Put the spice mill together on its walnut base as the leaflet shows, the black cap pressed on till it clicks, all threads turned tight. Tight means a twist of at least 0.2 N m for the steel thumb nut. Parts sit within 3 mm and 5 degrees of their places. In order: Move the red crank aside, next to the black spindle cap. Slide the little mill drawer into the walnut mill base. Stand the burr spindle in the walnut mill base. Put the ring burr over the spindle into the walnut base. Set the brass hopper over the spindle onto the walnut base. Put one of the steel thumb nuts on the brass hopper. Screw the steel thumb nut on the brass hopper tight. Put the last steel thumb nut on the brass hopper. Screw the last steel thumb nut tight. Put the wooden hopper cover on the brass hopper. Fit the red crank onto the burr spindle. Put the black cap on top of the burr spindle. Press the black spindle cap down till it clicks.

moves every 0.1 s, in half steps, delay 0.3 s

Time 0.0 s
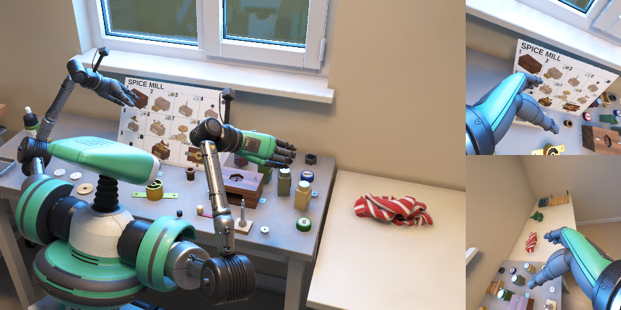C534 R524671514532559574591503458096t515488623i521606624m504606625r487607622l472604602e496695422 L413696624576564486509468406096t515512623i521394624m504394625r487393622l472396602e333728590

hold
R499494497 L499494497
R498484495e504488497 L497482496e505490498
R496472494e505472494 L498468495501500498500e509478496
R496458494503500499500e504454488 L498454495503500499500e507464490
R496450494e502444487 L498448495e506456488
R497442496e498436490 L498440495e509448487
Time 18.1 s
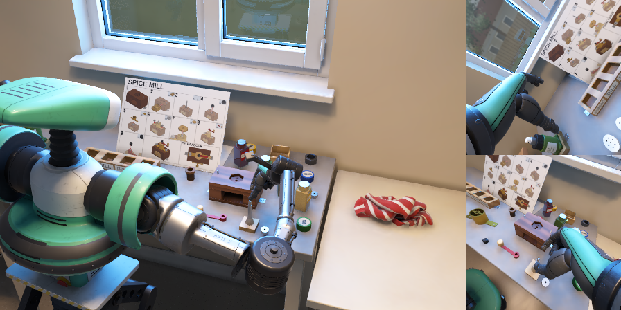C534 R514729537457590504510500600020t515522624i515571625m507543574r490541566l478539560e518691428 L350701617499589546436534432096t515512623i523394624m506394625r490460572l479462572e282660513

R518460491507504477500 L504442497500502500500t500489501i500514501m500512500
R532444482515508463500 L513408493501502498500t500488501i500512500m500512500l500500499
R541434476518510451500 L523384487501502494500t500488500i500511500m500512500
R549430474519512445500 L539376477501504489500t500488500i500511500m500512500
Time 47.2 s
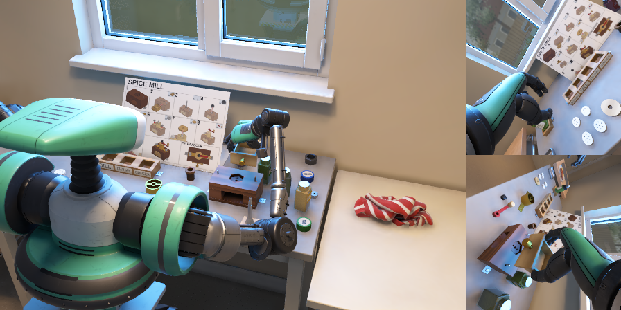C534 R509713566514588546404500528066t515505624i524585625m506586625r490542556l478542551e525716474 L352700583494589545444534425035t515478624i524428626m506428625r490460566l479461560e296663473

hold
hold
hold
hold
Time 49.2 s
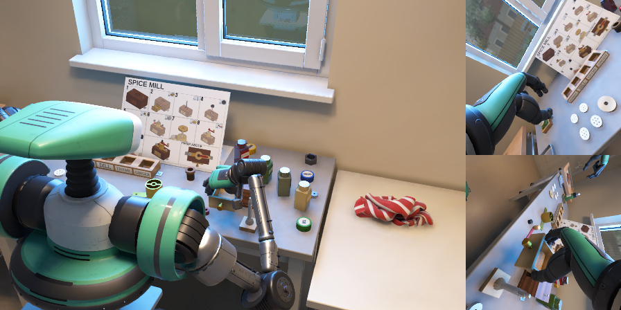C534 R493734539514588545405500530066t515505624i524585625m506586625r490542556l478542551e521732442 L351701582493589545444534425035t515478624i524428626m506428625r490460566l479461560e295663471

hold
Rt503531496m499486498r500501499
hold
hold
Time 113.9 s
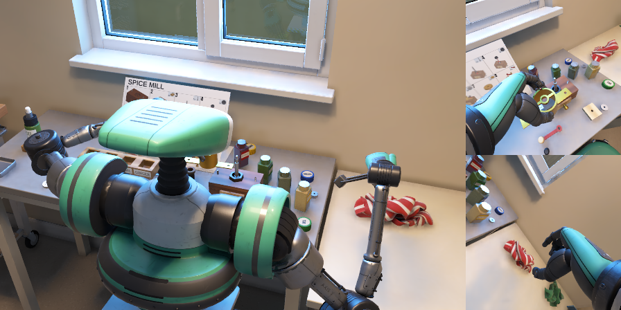C534 R599701514533589532500466594036t515512624i515582626m506544574r490540566l479539560e569731427 L483709566537591478451499413050t514486624i524421625m506420625r490458556l478458551e373686532

L530508533
L512506520501500498500e512498504
L501502507
hold
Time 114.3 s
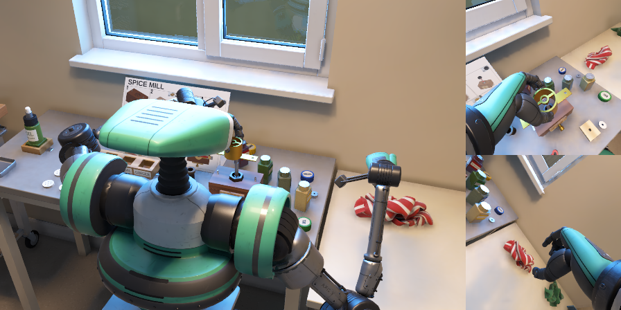C534 R599701514533589532500466594036t515512624i515582626m507544574r490540566l479539560e569731427 L499707572535591477446499416050t514486624i524421625m506420625r490458556l478458551e391687541

hold
L500498500
hold
hold
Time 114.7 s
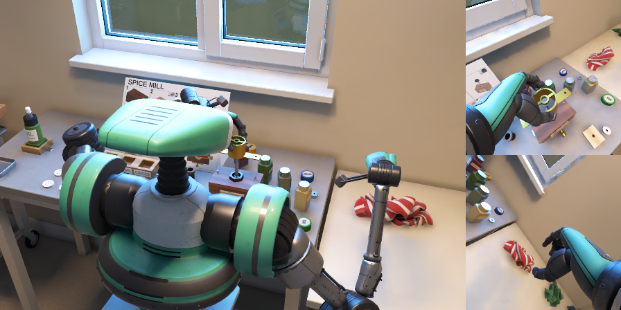C534 R599701514533589532500466594036t515512624i515582626m507544574r490540566l479539560e568731427 L502709576535591477446500416050t514486624i524421625m506420625r490458556l478458551e393687542

hold
hold
hold
L498496499
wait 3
L500516500500498500500t503470493i498516497m501515497r500499499
L501536503498496499500
L502550501
L500546500
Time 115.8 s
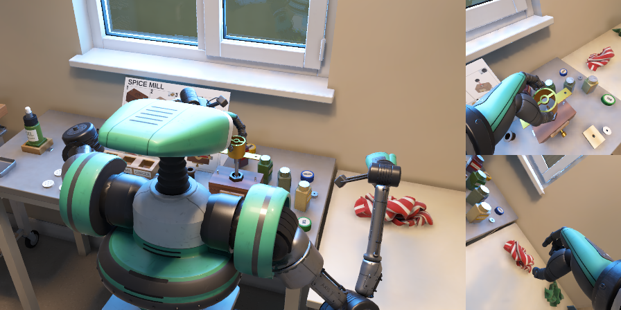C534 R599701514532589532500466594036t515512624i515582626m507544574r490540566l479539560e568731427 L502709576536591477446500416050t514486624i524421625m506420625r490458556l478458551e393687541

L498530499
L498514499
hold
hold
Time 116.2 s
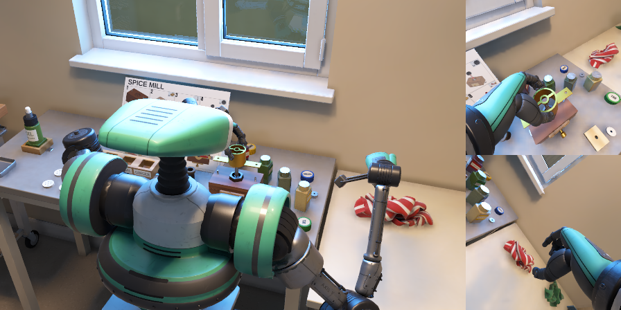C534 R599701514532589532500466594036t515512624i515582626m507544574r490540566l479539560e568731427 L502718576536590477447499415050t514486624i524421625m507420625r490457555l478458551e392690541

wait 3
L500498500
L500500500501500503500t504470493
L500502500
L500504500500498504500
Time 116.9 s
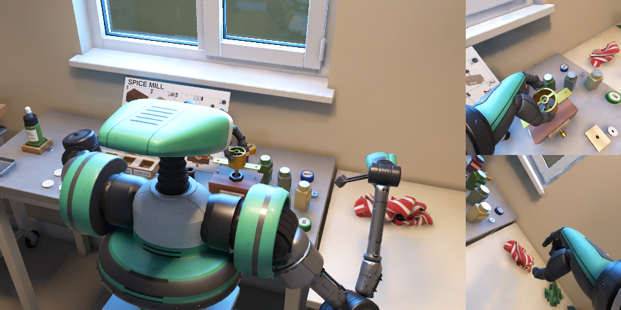C534 R599701514533589532500466594036t515512624i515582626m507544574r490540566l479539560e568731427 L502719576536590477447499415050t514486624i524421625m507420625r490457555l478458551e392691540

L499506502
L499506502
L498508499
L498510499
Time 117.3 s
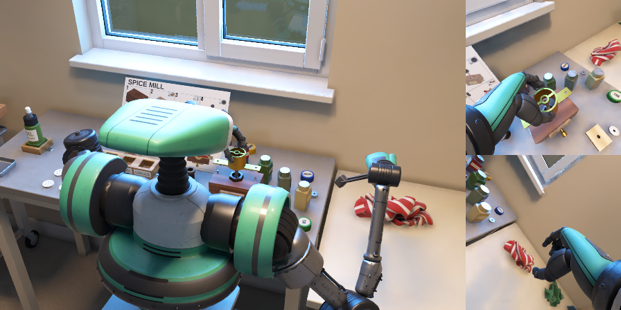C534 R599701514532589532500466594036t515512624i515582626m506544574r490540566l479539560e568731427 L502720576535591477448498415050t515486625i524421625m507420625r490457555l478458551e393691541

L498512499
L500510500
L501510498
L500508500
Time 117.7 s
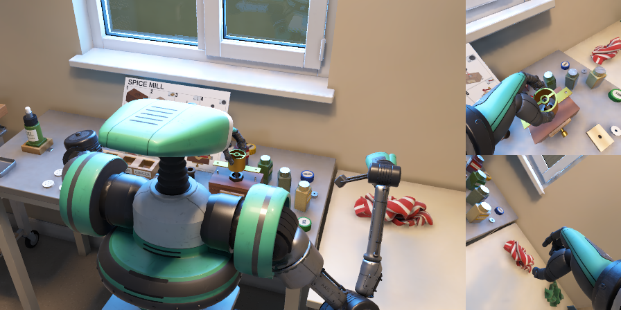C534 R599701514532589532500466594036t515512624i515582626m507544574r490540566l479539560e568731427 L502723577534591477448498415050t515486625i524421625m507420625r490457555l478458551e393692541

L498510499
L498508499
L498510499
L500510500
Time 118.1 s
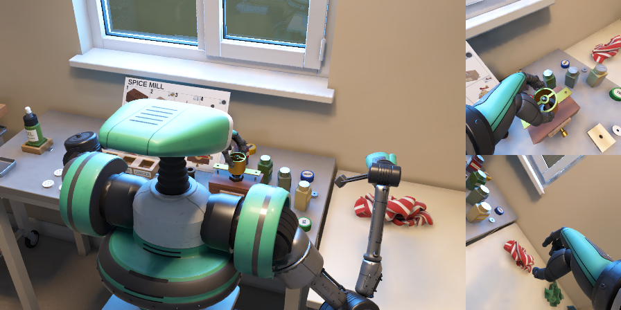C534 R599701514532589532500466594036t515512624i515582626m507544574r490540566l479539560e568731427 L502725576534591477448498415050t515486625i524421625m507420625r490457555l478458551e393693540

L500510500
L501508498
L500508500
L500510500e497498501
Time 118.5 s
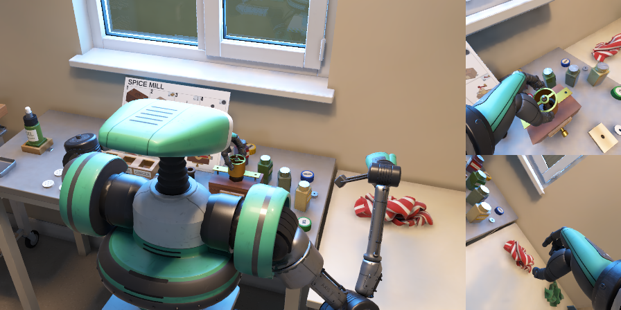C534 R599701514532589532500466594036t515512624i515582626m506544574r490540566l479539560e568731427 L502728577534591477448498415050t515486625i524421625m507420625r490457555l478458551e392694540

L500510500
L498510499
L498508499
L499506497
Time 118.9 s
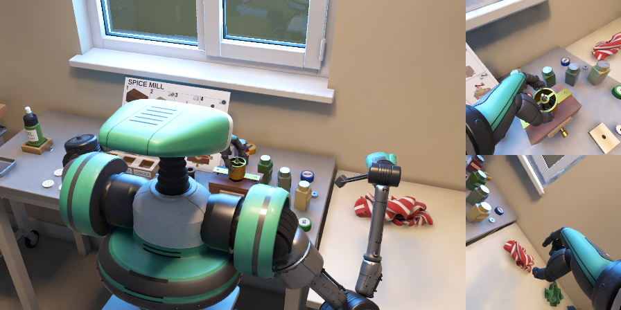C534 R599701514532589532500466594036t515512624i515582626m507544574r490540566l479539560e568731427 L502730577534591477448498415050t515486625i524421625m507420625r490457555l478458551e392695540

L501504498
L501502498
L500504500
L498504499
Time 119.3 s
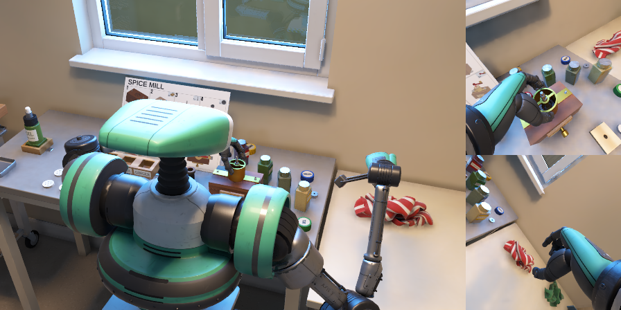C534 R599701514533589532500466594036t515512624i515582626m506544574r490540566l479539560e569731427 L502732576534591477448498415050t515486625i524421625m507420625r490457555l478458551e392695540

L498504499
L498502499
L500502500
hold
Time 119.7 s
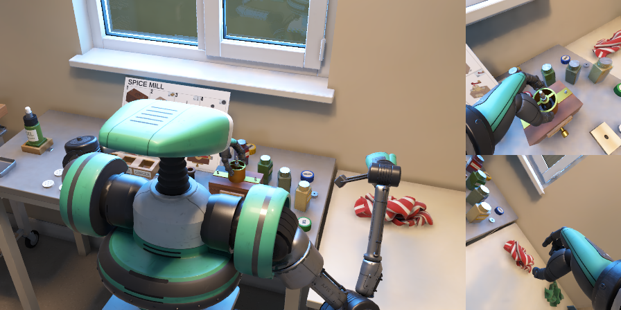C534 R599701514532589532500466594036t515512624i515582626m506544574r490540566l479539560e569731427 L502733576534591477448498415050t515486625i524421625m507420625r490457555l478458551e392696540

hold
L501504498t502484498i499508499m499507499
Lt500499500i500500501m500500501
Lt500501500i500499500m500499500
Lt500501500i500498500m500498500
L500502500t500502500
Lt500502500i500498500m500498500
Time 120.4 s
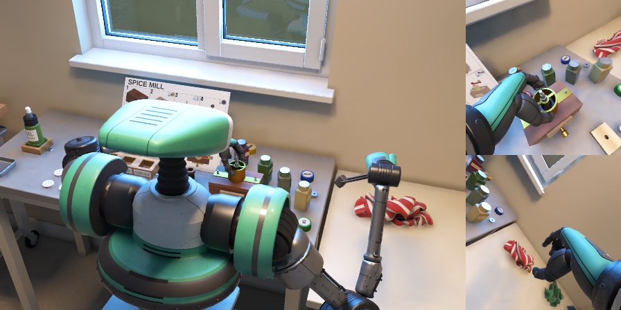C534 R599701514533589532500466594036t515512624i515582626m507544574r490540566l479539560e569731427 L502734576534591478448498415053t515487625i524420626m507419626r490457555l478458551e392696539

Lt500508500i500492500m500493500r500501504l501502502
Lt500509500i500491500m500491500l500501503
Lt500506500i499493500m500494500r500502507l501502505
Lr500501503l500501503
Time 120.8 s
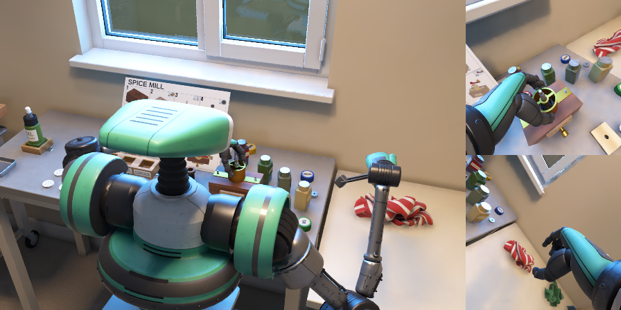C534 R599701514532589532500466594036t515512624i515582626m507544574r490540566l479539560e569731427 L502734576534591477448498415057t515490625i524418626m507417626r490457556l478458551e392696539

L500488500l501502503
L498472499r500500502l501501503
L498450499
L500434500l500500502
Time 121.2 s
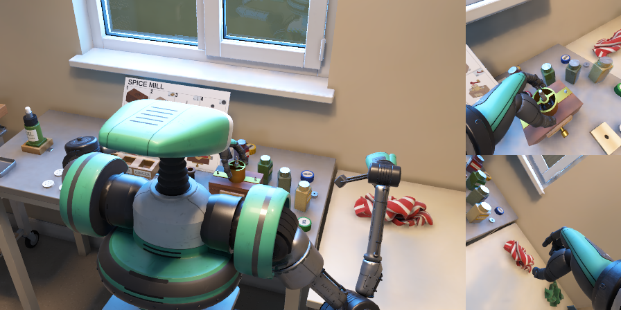C534 R599701514532589532500466594036t515512624i515582626m507544574r490540566l479539560e569731427 L502734576534591477448498415072t515497625i524410626m507410626r490459562l479460555e392696539

L500428500r500500502
L501436498l500500501
L501454498
Lr500501501
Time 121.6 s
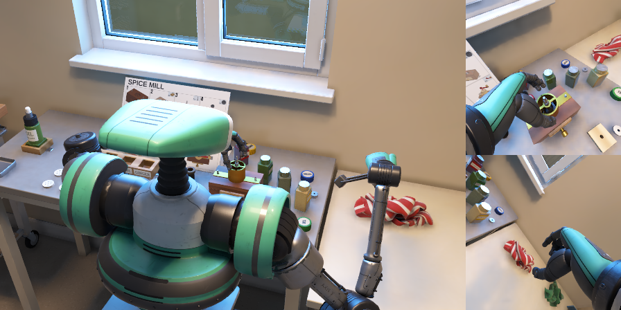C534 R599701514533589532500466594036t515512624i515582626m507544574r490540566l479539560e569731427 L502724576534591477448498415072t515497625i523410626m507410626r490459564l479461559e392693540

hold
hold
hold
hold
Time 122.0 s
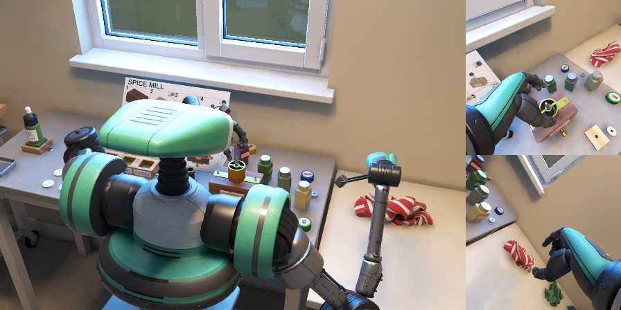C534 R599701514533589532500466594036t515512624i515582626m506544574r490540566l479539560e569731427 L502716576534591477448498415072t515497625i523410626m507410626r490459565l479461559e393690541

hold
L505492487509500500500t500496500i500504500m499505500e496490500
L512488468518498500500t500490500i500510500m499511500
L525500439529496501500t500489500i500511500m500512500
L535522415536496505500t500490500i500511500m500511500
L543538399537496508500t500492500i500505500m500506500
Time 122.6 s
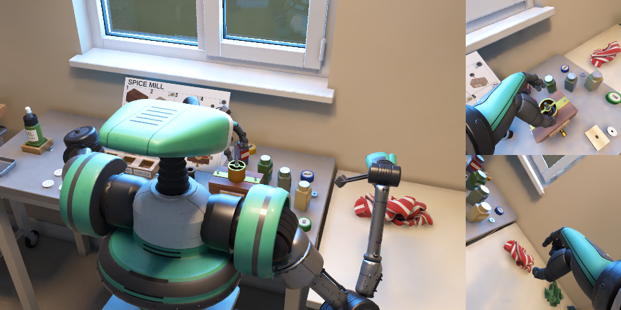C534 R599701514533589532500466594036t515512624i515582626m507544574r490540566l479539560e569731427 L503715575534592480448501415068t515495625i523412626m506412626r490460566l479461559e393689541

L547548396530498511500t500498500i500504500
L546560398519500516500t500497500m500501500
L546568402509500522500t500498499i500503499m500503499e596520506
L544574410501500528500t501491498i500506499m500505498r500499498l500499498e603518501
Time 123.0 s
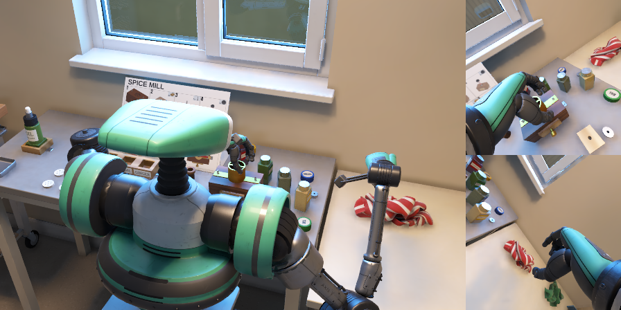C534 R599701514533589532500466594036t515512624i515582626m506544574r490540566l479539560e568731427 L510720559530595503450519415044t515483625i523423626m506425626r490460566l479461559e397691542

L542578418496500529500t500499500i501500500m500500499r499500500l500499500e602520494
L536584431491502527500i500498501m500498501l500500501e586528486
L528582445488502523500m500497501r500500501e567528483
L517572464489500517500i500499500e542526483
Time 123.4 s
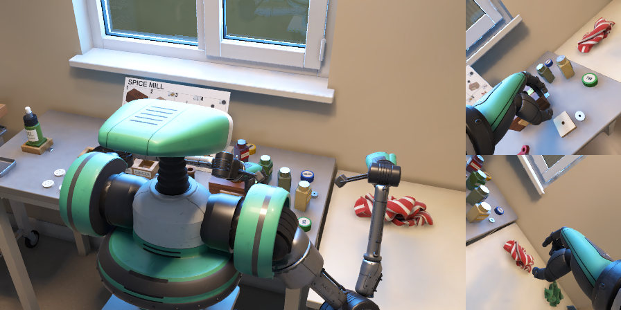C534 R599701514533589532500466594036t515512624i515582626m507544574r490540566l479539560e568731427 L519734540515599508447515416034t516478624i523428625m506428624r490460565l479461558e415696543

L508558480493500510500e523522487
L505536491
L502518496
hold
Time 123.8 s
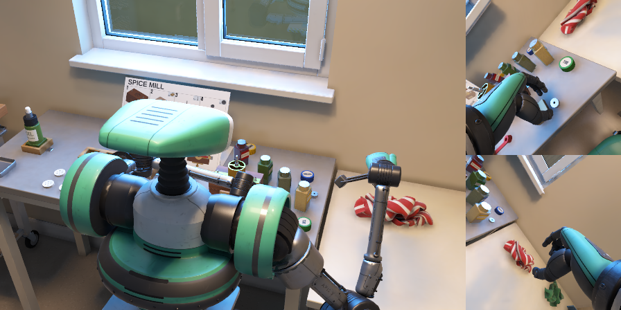C534 R599701514533589532500466594036t515512624i515582626m507544574r490540566l479539560e569731427 L524750529500600501446501416040t515481624i524426626m506426625r490460566l479461560e429701540

hold
hold
L499502502
L501506503
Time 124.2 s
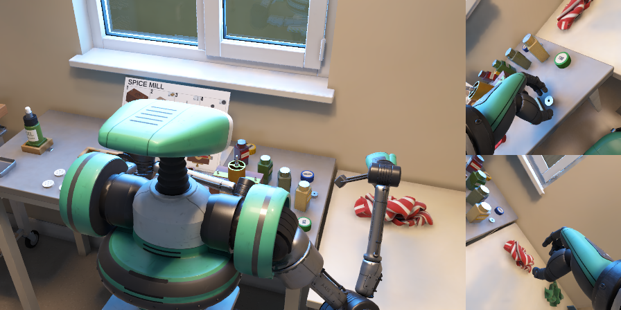C534 R599701514533589532500466594036t515512624i515582626m507544574r490540566l479539560e568731427 L524754528500600500445500416040t515481625i524426625m506425625r490460566l479461560e431703539

L502508501
L502508501
L502508501
L502508501
L502510501
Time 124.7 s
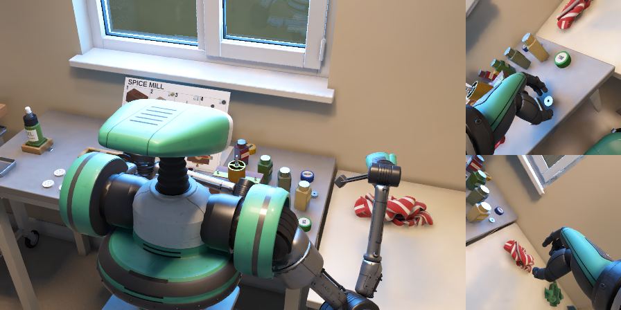C534 R599701514532589532500466594036t515512624i515582626m506544574r490540566l479539560e568731427 L524755529500600500445500416040t515481625i524426625m506425625r490460566l479461560e430704539

L502510501
L499512502
L500512500
L500512500
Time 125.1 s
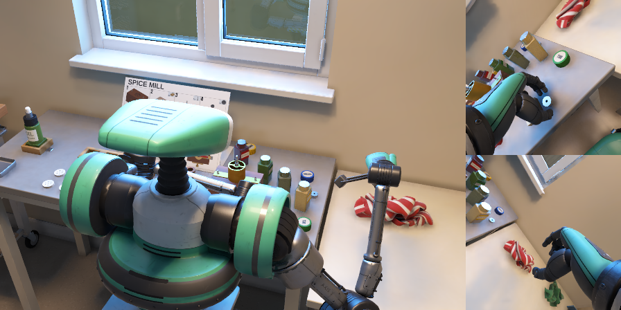C534 R599701514532589532500466594036t515512624i515582626m506544574r490540566l479539560e568731427 L524757529500600500445500416040t515481625i524426625m506425625r490460566l479461560e431704538

L501508498
L500506500
L500504500
L500504500
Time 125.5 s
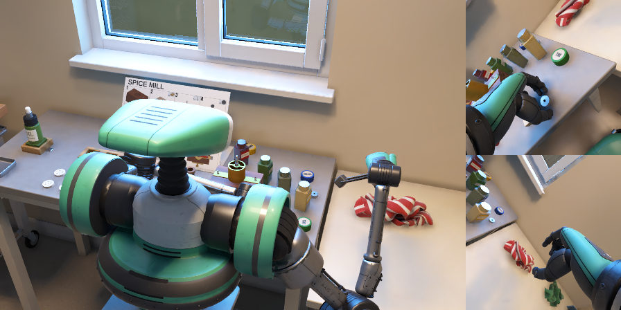C534 R599701514532589532500466594036t515512624i515582626m507544574r490540566l479539560e568731427 L525760529500600500445500416040t515481625i524426625m506425625r490460566l479461560e431705538

L500506500
L500508500
L500500500
L498500499500500500500
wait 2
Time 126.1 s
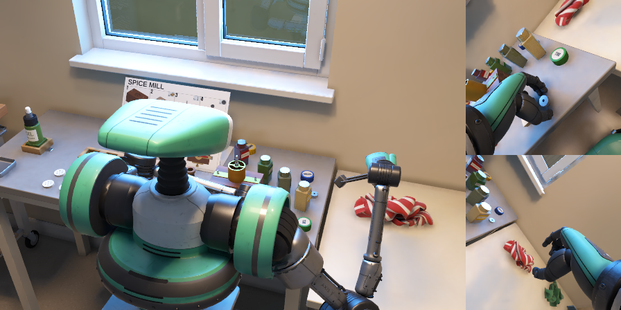C534 R599701514533589532500466594036t515512624i515582626m507544574r490540566l479539560e568731427 L525760529500600500445500416040t515481624i524426625m506425625r490460566l479461560e431706538

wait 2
L499496502t500495500i500505500m500505500
L499492502
Lt500495500i500505500m500505500
L500496500t500496500i500505500m500505500
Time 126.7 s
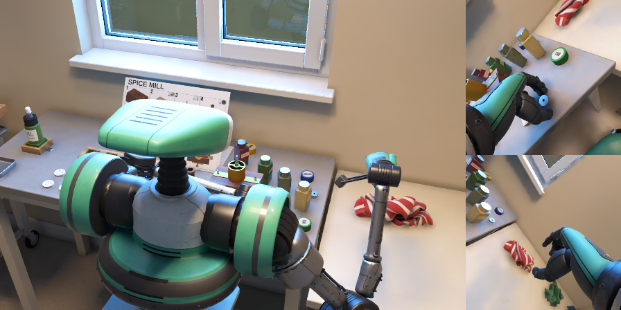C534 R599701514532589532500466594036t515512624i515582626m506544574r490540566l479539560e568731427 L525760529500600500445500416040t515480624i524425625m506425625r490460566l479461560e430706538

Lt500496500i500505500m500505500
Lt500496500i500505500m500505500
Lt500495500i500505500m500505500
Lt500495500i500505500m500505500
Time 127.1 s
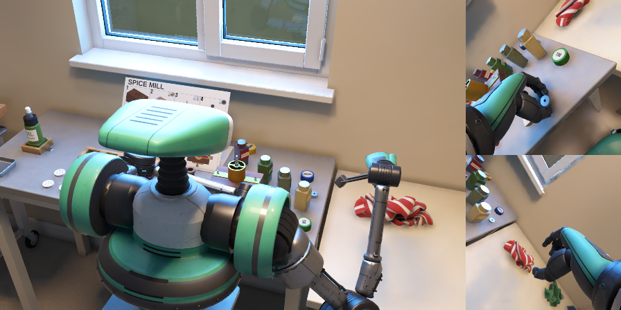C534 R599701514532589532500466594036t515512624i515582626m507544574r490540566l479539560e568731427 L524759529500600500445500416028t515475624i524432625m506432625r490460566l479461560e430706538

Lt500501500m500500499
Lt500490497i499505498m500504498r500500499l500500499
Lt502480493i498508497m500508496r500500497l501500497
Lt502476492i498509497m500510496
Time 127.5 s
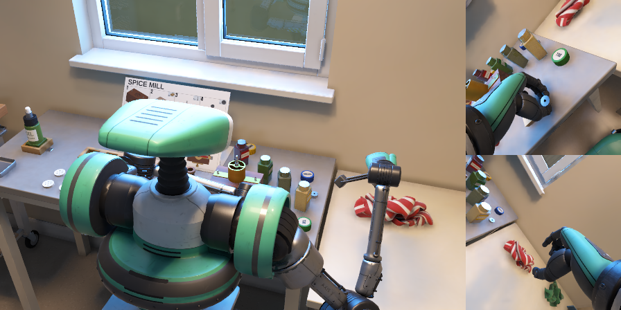C534 R599701514533589532500466594036t515512624i515582626m506544574r490540566l479539560e568731427 L524759529500600500445500416020t515472625i524437626m506436626r490460566l479461560e430706538

Lt502482495i499507498m500509497r500500497l501499497
Lt502484495i499508497m499509497r500500497l501500497
Ll500500498
Lr500500497l500500498
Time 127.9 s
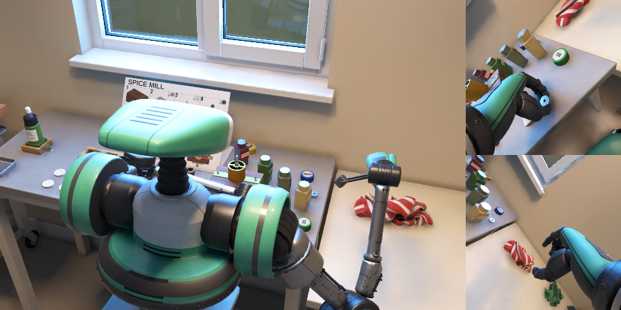C534 R599701514532589532500466594036t515512624i515582626m507544574r490540566l479539560e568731427 L524759529500600500445500416017t515470624i524438625m507437625r490460563l479461557e430706538

hold
L496490495r500499497l500499498
L489476486500498500500
L474456485500488500500
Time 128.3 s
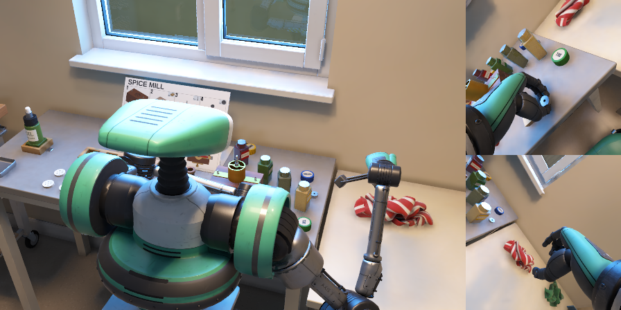C534 R599701514532589532500466594036t515512624i515582626m506544574r490540566l479539560e568731427 L524759529500600500445500416017t515470624i524438625m506437625r490460561l479461555e430706538

L454436494500476500500t502483495r499499498l500499499
L436424519500462500500t502482494m500509496e473478513
L425420545500450500500t503480493i498509497m500510495l500499499e465474516
L424424569500444500500t503477492i498510497m500512495r500498499l500499499e463474515
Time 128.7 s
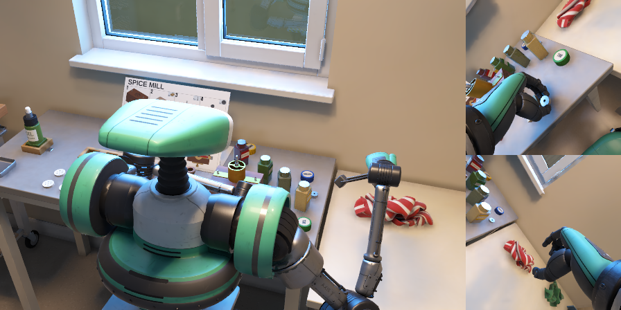C534 R599701514532589532500466594036t515512624i515582626m507544574r490540566l479539560e568731427 L522755527500600500448500415017t515470624i524438625m506437625r491459558l479460553e430705538

L426432583499442502500t503476491i498511496e460454520
L429440594499442502500e459420526
L431446599501442503500e460394525
L436458607501444503500e462392517
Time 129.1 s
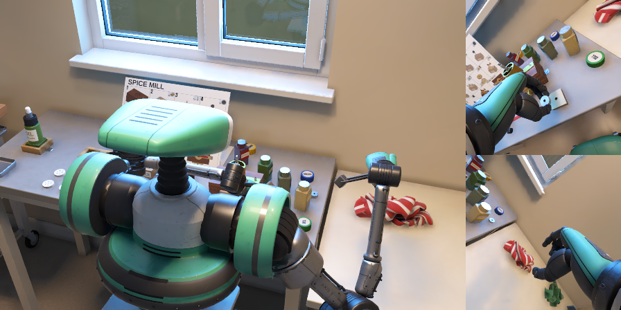C534 R599701514532589532500466594036t515512624i515582626m506544574r490540566l479539560e568731426 L510742532501600500472500404017t516470624i524438625m506437625r490458556l478459552e423701541

L441466614501446503500e467400508
L450484614500450500500t502480493i498510497m499511495e481438502
L464502610500458500500t502478492m499512495e491478500
L479520593500470500500t502477491i498511496
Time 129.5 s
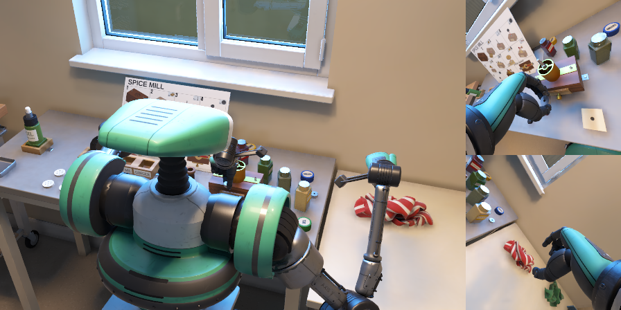C534 R599701514533589532500466594036t515512624i515582626m507544574r490540566l479539560e568731427 L495729554500600500515500401016t516469624i524438625m506437625r490457556l478458551e415683545

L494530569502484501500
L501530541502492501500
L503520520
hold
